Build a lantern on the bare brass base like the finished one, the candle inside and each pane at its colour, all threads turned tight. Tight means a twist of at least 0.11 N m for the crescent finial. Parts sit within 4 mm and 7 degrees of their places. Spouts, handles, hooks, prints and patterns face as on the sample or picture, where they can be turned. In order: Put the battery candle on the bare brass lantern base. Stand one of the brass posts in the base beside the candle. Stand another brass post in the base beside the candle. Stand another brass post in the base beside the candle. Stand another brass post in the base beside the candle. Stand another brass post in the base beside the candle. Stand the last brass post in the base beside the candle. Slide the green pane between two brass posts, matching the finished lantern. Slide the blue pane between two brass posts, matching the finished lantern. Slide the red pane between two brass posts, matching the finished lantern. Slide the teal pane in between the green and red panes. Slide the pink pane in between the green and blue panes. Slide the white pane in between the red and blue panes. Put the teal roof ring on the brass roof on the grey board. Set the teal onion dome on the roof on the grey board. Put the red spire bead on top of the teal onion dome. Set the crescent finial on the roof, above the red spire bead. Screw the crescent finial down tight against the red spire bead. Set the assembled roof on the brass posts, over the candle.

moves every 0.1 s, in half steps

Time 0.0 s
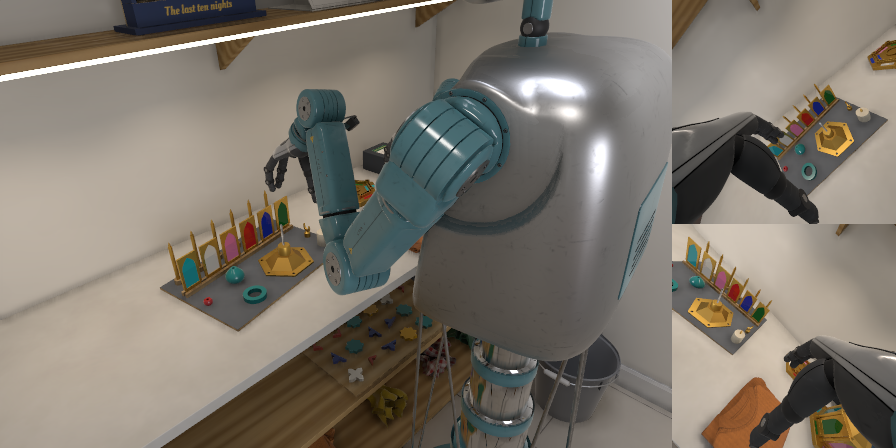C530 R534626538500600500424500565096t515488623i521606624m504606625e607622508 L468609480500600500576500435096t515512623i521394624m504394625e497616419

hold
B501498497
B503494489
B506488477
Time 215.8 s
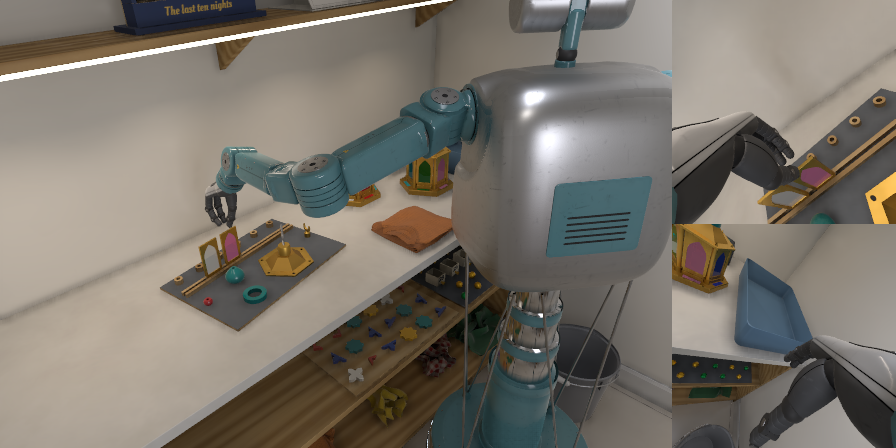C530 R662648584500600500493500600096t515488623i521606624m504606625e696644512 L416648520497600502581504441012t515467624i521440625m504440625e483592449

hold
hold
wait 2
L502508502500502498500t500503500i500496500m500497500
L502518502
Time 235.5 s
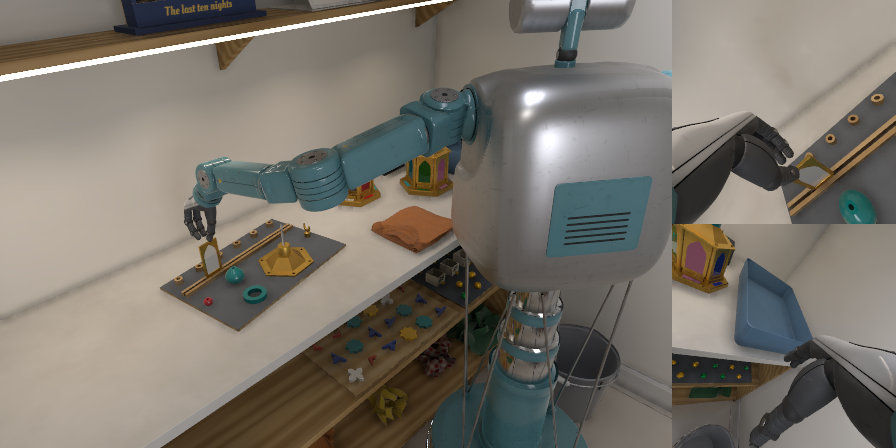C530 R662648584500600500493500600096t515488623i521606624m504606625e696644512 L406649507497600502580503440013t515467624i521439625m504439625e483589448

L502538500
L502532502
L500520500
L500510498
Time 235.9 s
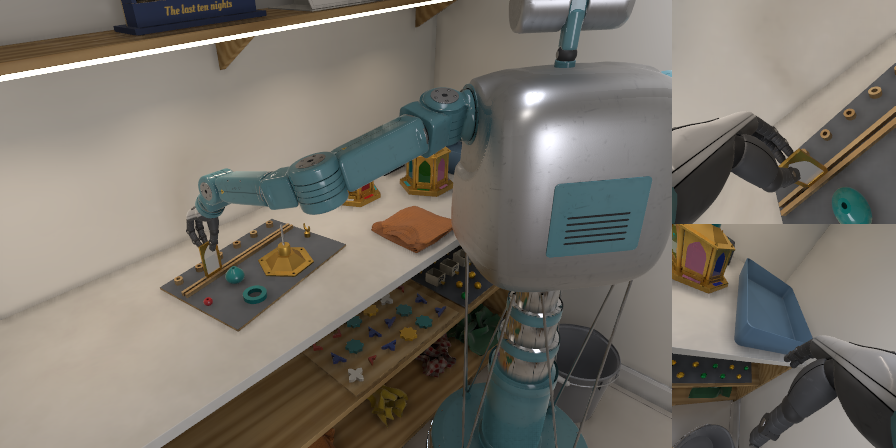C530 R662648584500600500493500600096t515488623i521606624m504606625e696644512 L406656507497600502580504440018t515470624i522437625m504436625e482591449

hold
L500500500
hold
Lt500496500i500501500m500503500
Lt500494500i500504500m500505500
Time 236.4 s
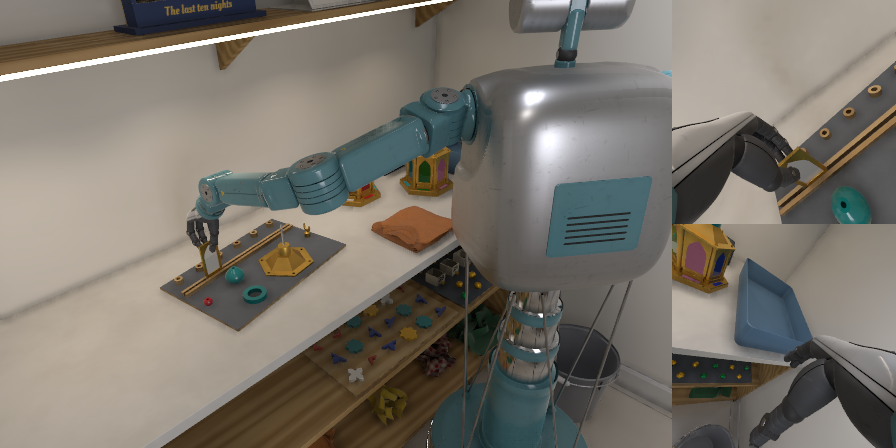C530 R662648584500600500493500600096t515488623i521606624m504606625e696644512 L406656507497600502580504440016t515468625i522437625m504438625e482592449

hold
Lt500495500i500504500m500505500
Lt500495500i500504500m500505500
Lt500495500i500504500m500505500
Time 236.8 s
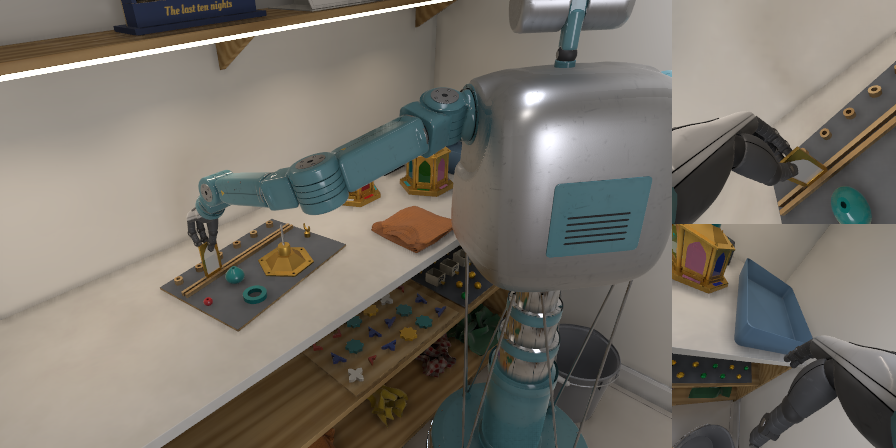C530 R662648584500600500493500600096t515488623i521606624m504606625e696644512 L406656507497600502580504440005t515463625i522442625m504443625e482592449

Lt500495500i500504500m500505500
Lt500500499i500504500m500500499
Lt501496499i499501500m500501499
Lt501491497i499502498m500502498
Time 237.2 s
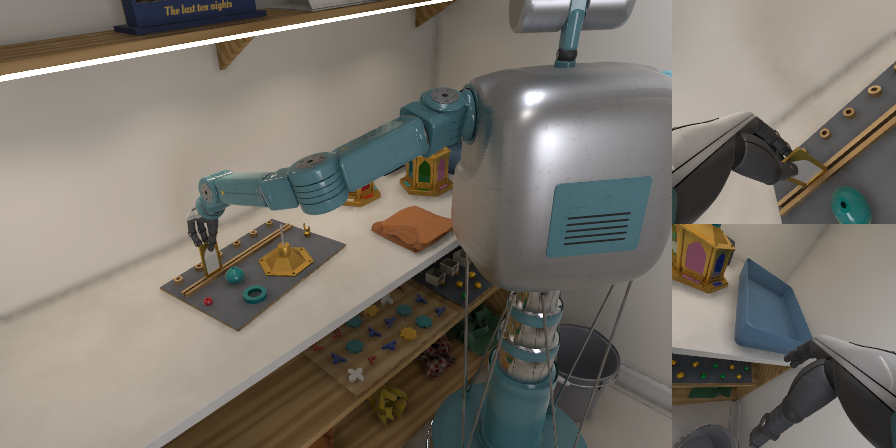C530 R662648584500600500493500600096t515488623i521606624m504606625e696644512 L406656507497600502580504440003t515462625i522445626m504444625e482591449

Lt501487496i499504498m500504499
Lt501487496i500506498
Lt501489496m500505498
Li500507498
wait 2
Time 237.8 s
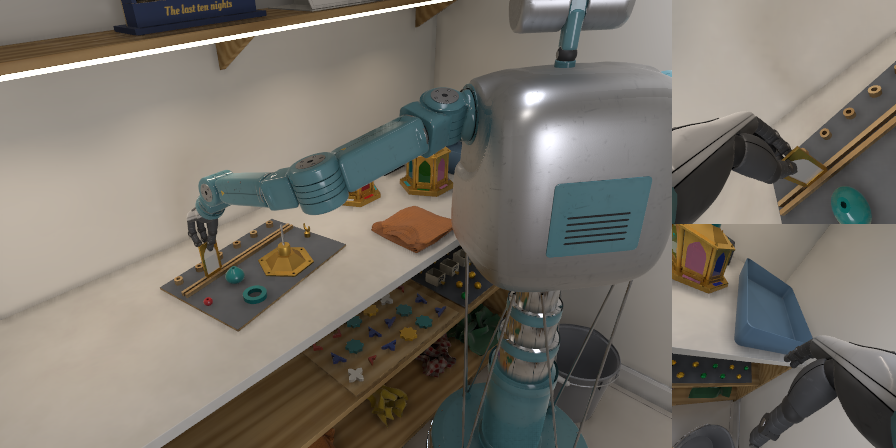C530 R662648584500600500493500600096t515488623i521606624m504606625e696644512 L406656507497600502580504440000t515460624i522444625m504444626e482592449

L500492500
L500486500
L500482500
L500480500e503500496
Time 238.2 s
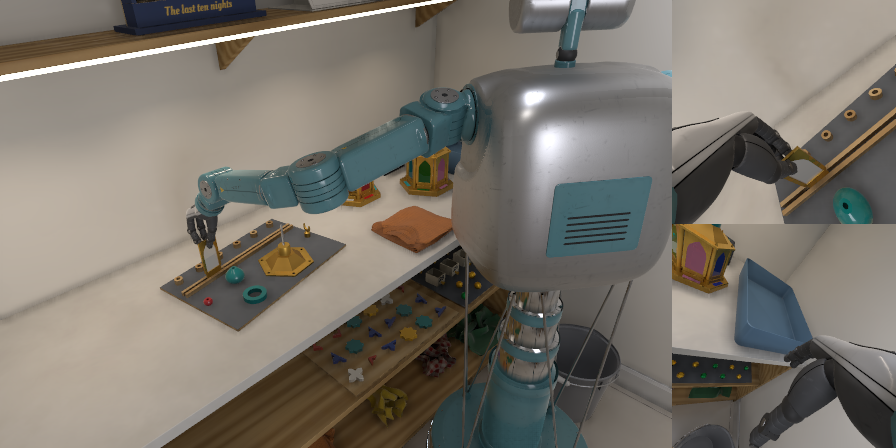C530 R662648584500600500493500600096t515488623i521606624m504606625e696644512 L406654507497600502580504440000t515460624i522445625m504445625e482591449

L500478500
L502474500
L505458507500504500500
L514444516500512500500
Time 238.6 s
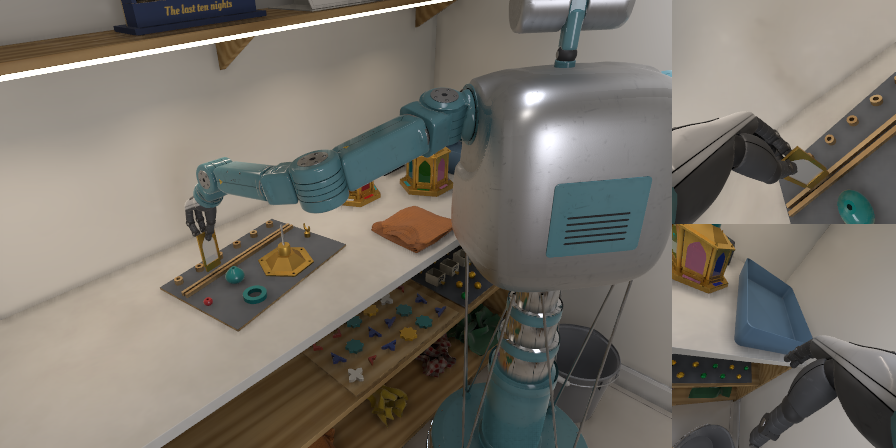C530 R662648584500600500493500600096t515488623i521606624m504606625e696644512 L407649507497600502580504440000t515460624i522445625m504445625e483589447

L533436537500520500500
L551436555500524500500
L564444569500528500500
L569454574500528500500e495494505
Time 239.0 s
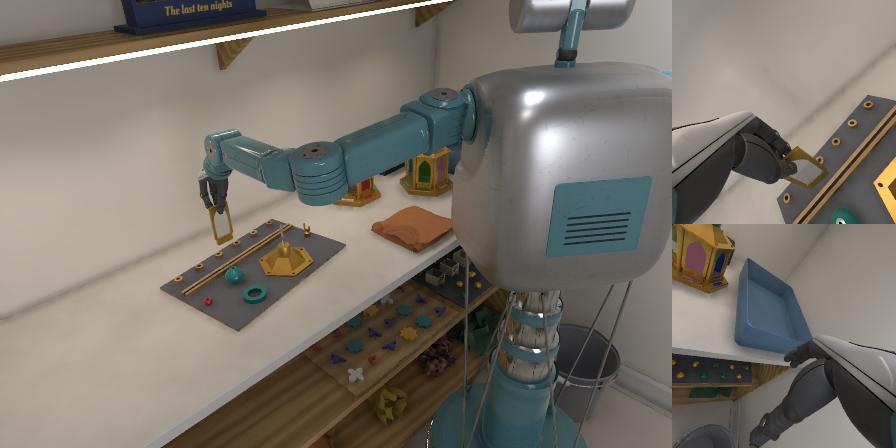C530 R662648584500600500493500600096t515488623i521606624m504606625e696644512 L417634518497600503568504426000t515460624i522445625m504445625e483585446

L571462576500528500500e492498511
L570464578502528498500e487496521
L570468578502528498500e485494524
L572472578500528498500
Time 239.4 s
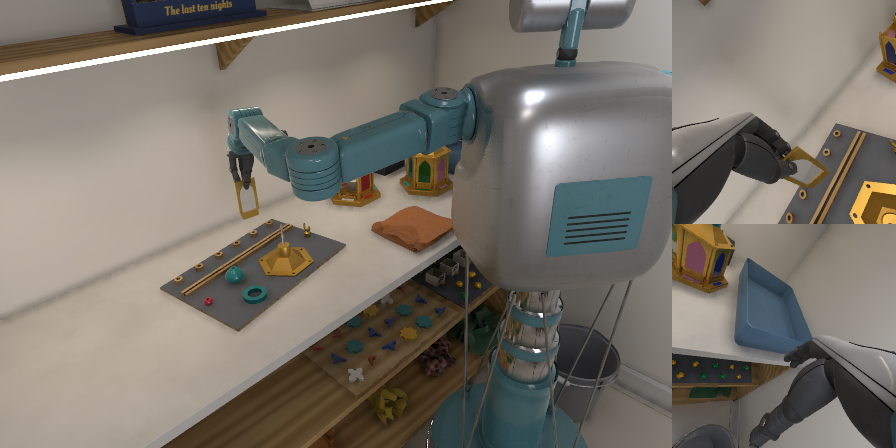C530 R662648584500600500493500600096t515488623i521606624m504606625e696644512 L432626535498600504551505414000t515460624i522445625m504445625e481584450

L572474578500528500500
L572476580502528500500
L574478580502528498500
L574480578500530498500
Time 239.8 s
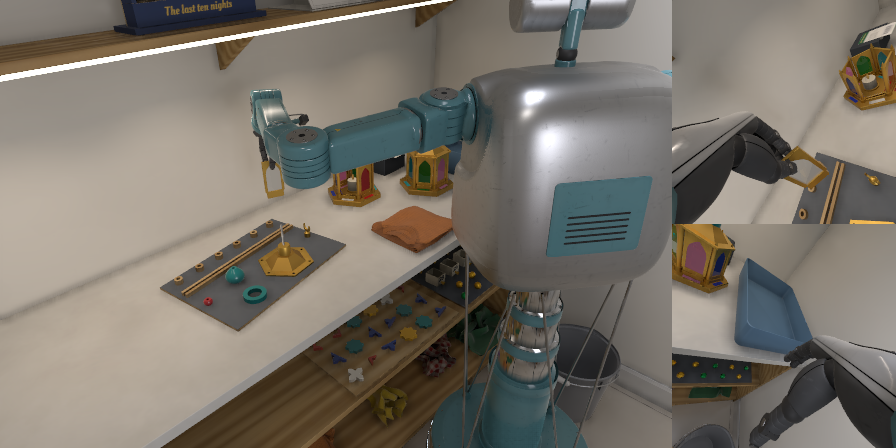C530 R662648584500600500493500600096t515488623i521606624m504606625e696644512 L448621552499600505532505405000t515460624i522445625m504445625e476581458

L574480578500530500500e477494555
L574482580502528500500e479494564
L574484580502528500500e481490568
L574486580500528500500
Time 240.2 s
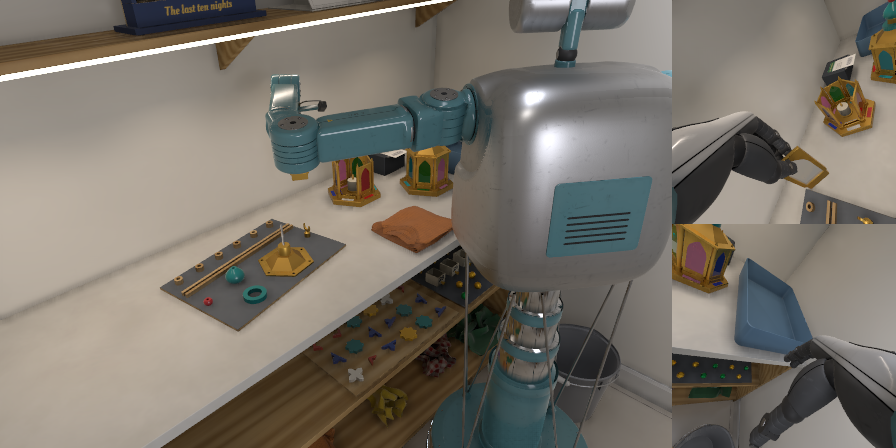C530 R662648584500600500493500600096t515488623i521606624m504606625e696644512 L464617570500600505510505401000t515460624i522445625m504445625e471579472

L574488580500528500500
L574490580500528498500
L574492580502528498500
L574494580502528500500
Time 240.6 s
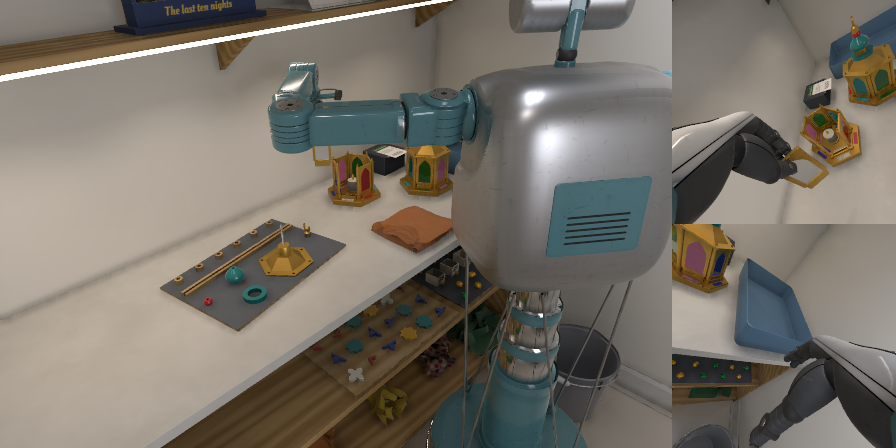C530 R662648584500600500493500600096t515488623i521606624m504606625e696644512 L481615587501600505489505401000t515460624i522445625m504445625e469576490

L572498578502526500500
L569506574502524500500
L553516557502520500500e512488564
L535526539500516500500
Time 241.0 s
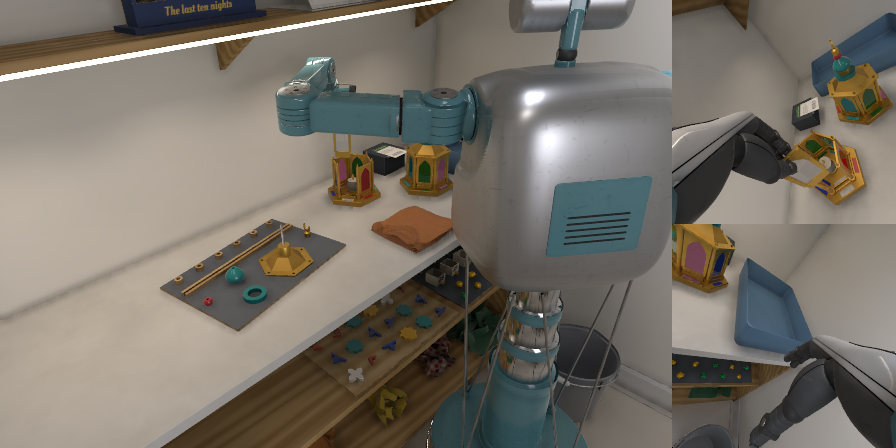C530 R662648584500600500493500600096t515488623i521606624m504606625e696644512 L494616602502600505473505404000t515460624i522445625m504445625e472574507

L515526520
L505528505
hold
L498504498
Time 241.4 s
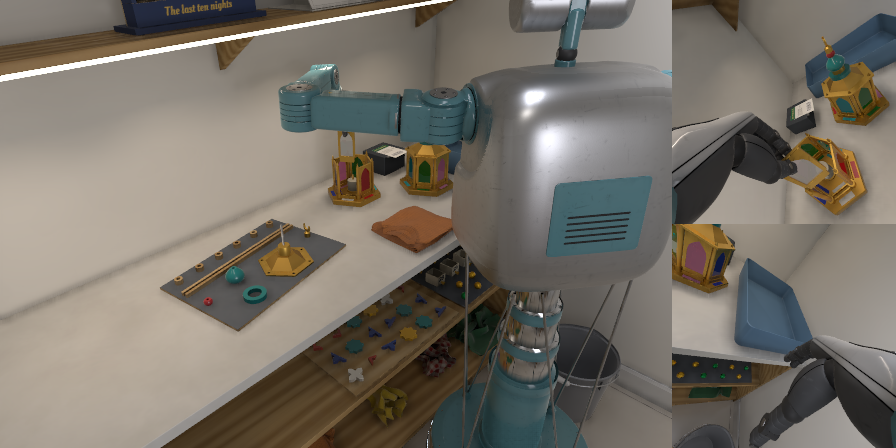C530 R662648584500600500493500600096t515488623i521606624m504606625e696644512 L497621605502600505468505405000t515460624i522445625m504445625e472574510

Lt500490497i499507497
L500500500500502500500
hold
L500500500
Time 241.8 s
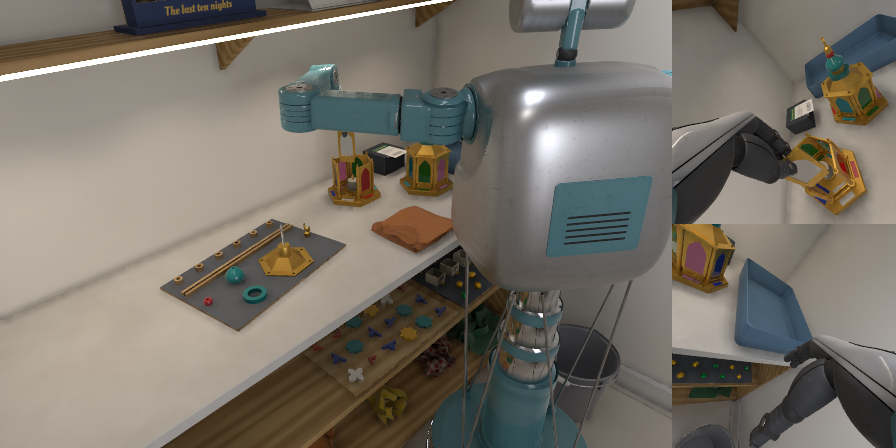C530 R662648584500600500493500600096t515488623i521606624m504606625e696644512 L497621605502600505467505406001t514461625i521445625m504445625e472574510

hold
hold
L500508502
L500516502500498500500
L499520504
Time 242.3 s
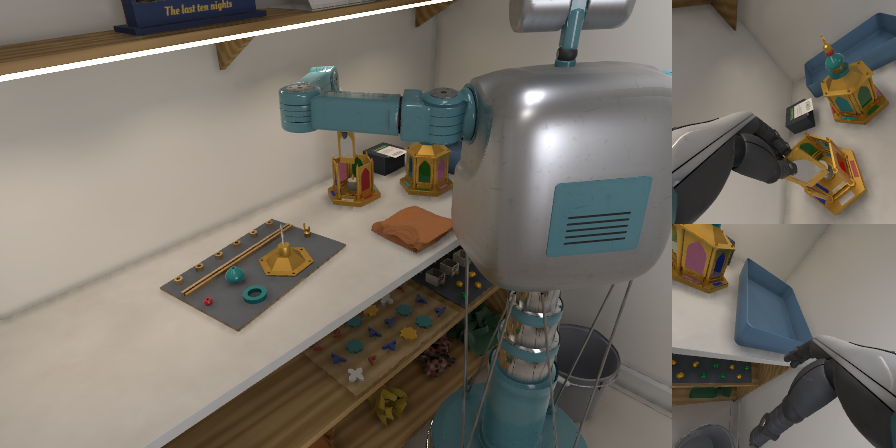C530 R662648584500600500493500600096t515488623i521606624m504606625e696644512 L497623605502600505468505406001t514461625i521445625m504445625e472574511

L499520504
L500524502
L500528500
L500530500
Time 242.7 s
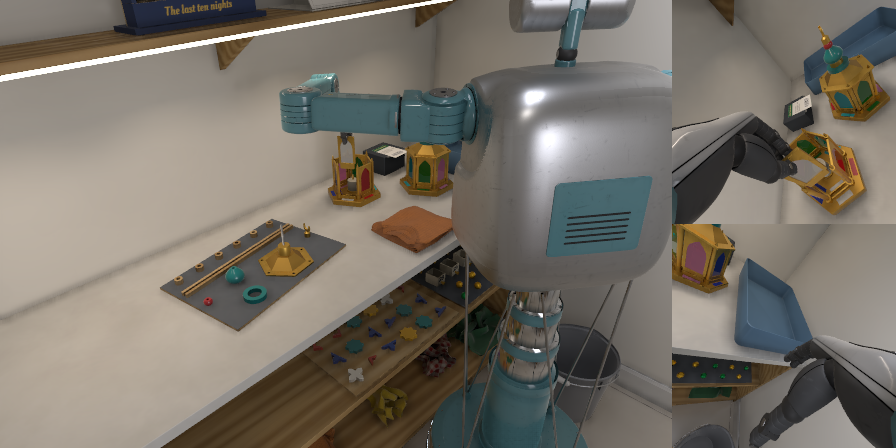C530 R662648584500600500493500600096t515488623i521606624m504606625e696644512 L497628606502600505468505405001t514461625i521445625m504445625e473576511

L500534500
L500546500
L500562500
L500570500
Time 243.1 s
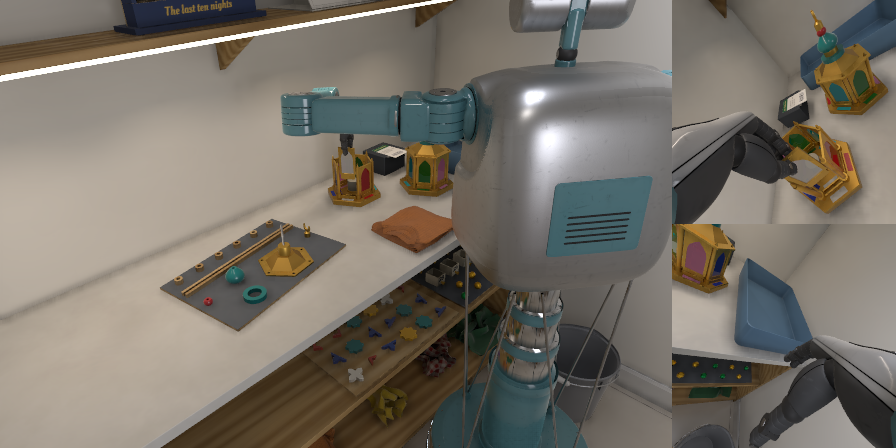C530 R662648584500600500493500600096t515488623i521606624m504606625e696644512 L497638606502600505468505405001t514461625i521445625m504445625e473578512

L500568500
L500550500
L500530500
L500514500
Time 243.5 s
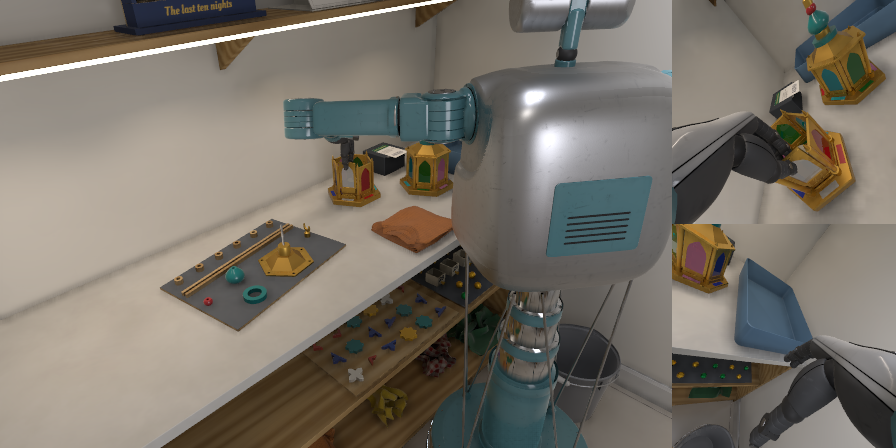C530 R662648584500600500493500600096t515488623i521606624m504606625e696644512 L497650606502600505468505405001t514461625i521445625m504445625e474582514

hold
hold
hold
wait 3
L500500498
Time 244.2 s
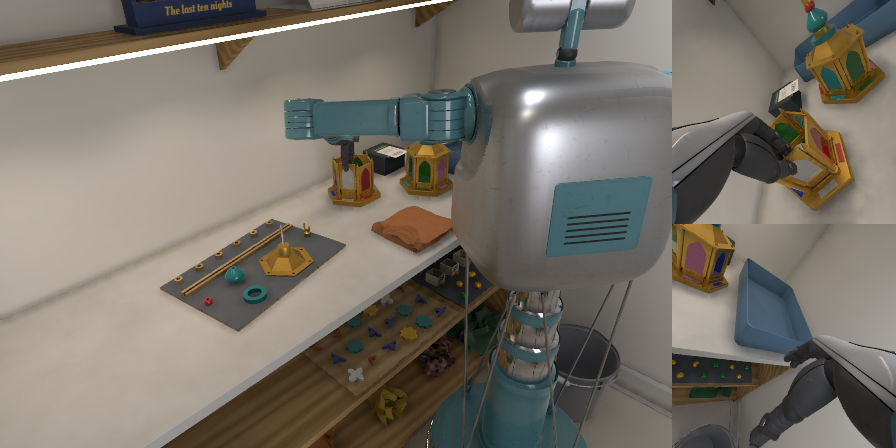C530 R662648584500600500493500600096t515488623i521606624m504606625e696644512 L497650606502600505468505405001t514461625i521445625m504445625e474582514

L499500496
L498502498
L500504500
L500506500
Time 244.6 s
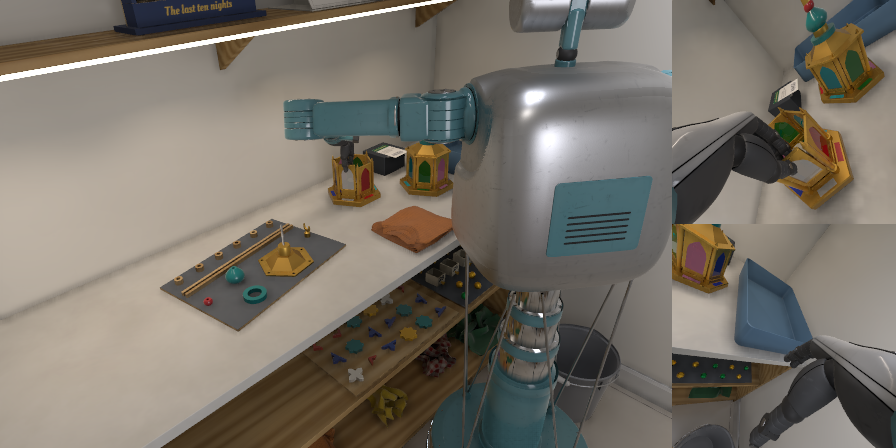C530 R662648584500600500493500600096t515488623i521606624m504606625e696644512 L497651605502600505468505405001t514461625i521445625m504445625e474582514

L500508500
hold
L500502500498498502500
hold
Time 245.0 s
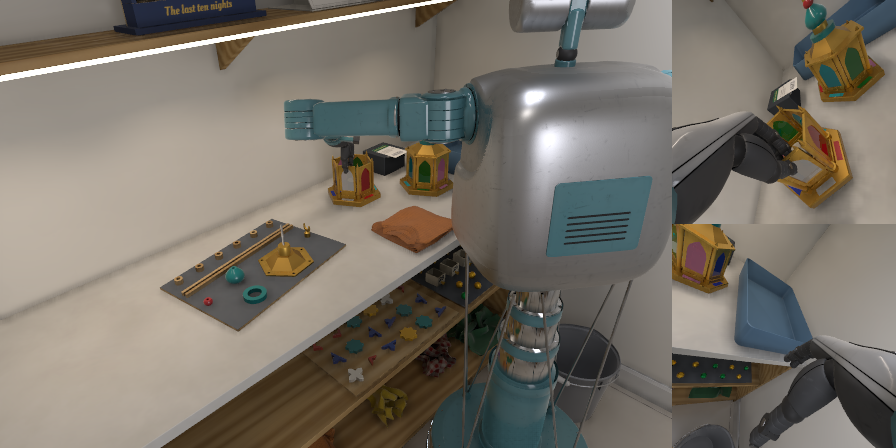C530 R662648584500600500493500600096t515488623i521606624m504606625e696644512 L497652605501600504469504405001t514461625i521445625m504445625e474582514

L500500500500500500500
hold
hold
L502502500
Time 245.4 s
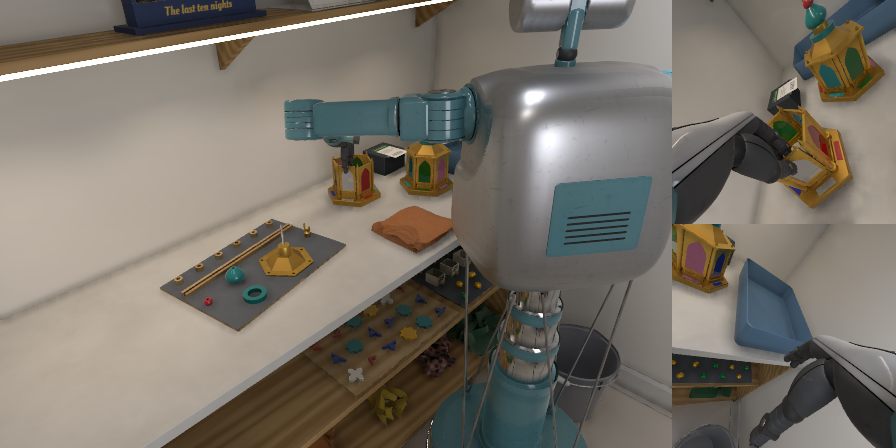C530 R662648584500600500493500600096t515488623i521606624m504606625e696644512 L497652605501600505468505405001t514461625i521445625m504445625e474582514

L502506502498500502500
L504510503496500503500
L501508504
L502504502
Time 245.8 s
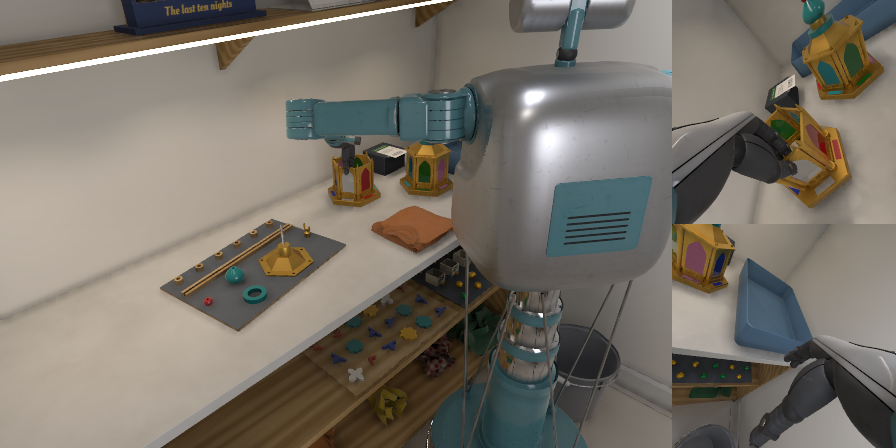C530 R662648584500600500493500600096t515488623i521606624m504606625e696644512 L497653606500600503468502405001t514461625i521445625m504445625e474583516

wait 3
Lt500494498i500503499m500502499
Lt500501500i500501500m500501500
Li500499500m500499500
Lt500502500i500498500m500498500
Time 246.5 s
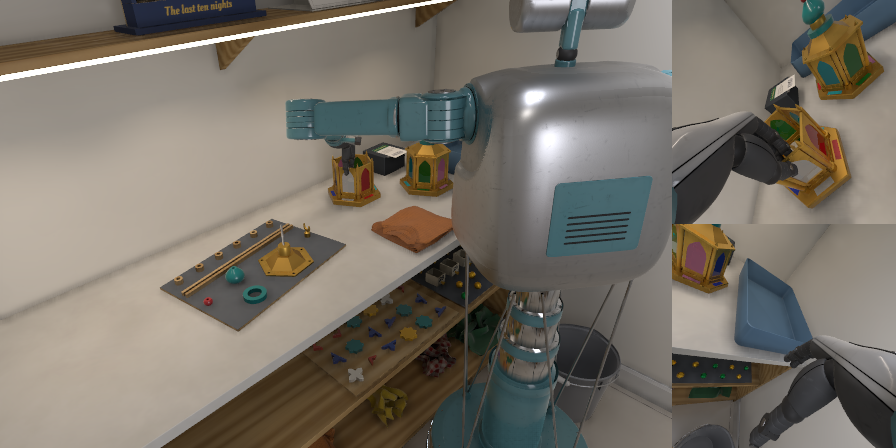C530 R662648584500600500493500600096t515488623i521606624m504606625e696644512 L497653606500600503468502405003t514462625i521445625m504444626e474583516

Li500497500m500497500
Lt500502500i500497500m500497500
Lt500505500i500497500m500497500
Lt500504500
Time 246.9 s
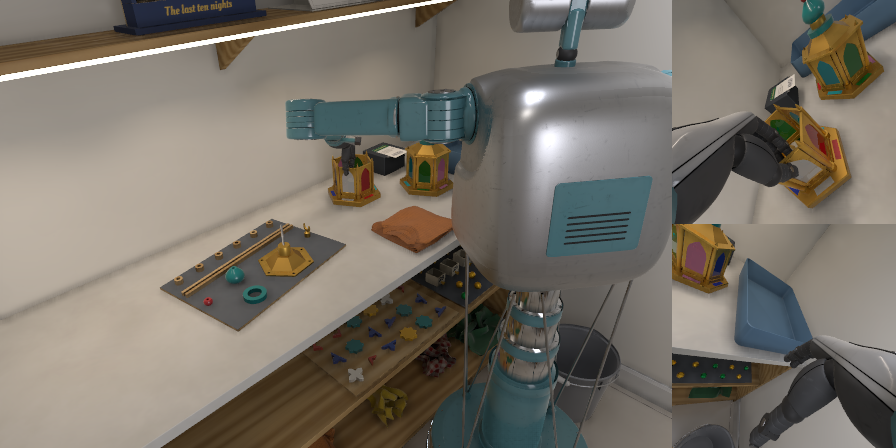C530 R662648584500600500493500600096t515488623i521606624m504606625e696644512 L497653606500600503468502405010t514465625i521441625m504441626e474583516

Li500499500
Lt501500500
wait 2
L500492500
L500482500
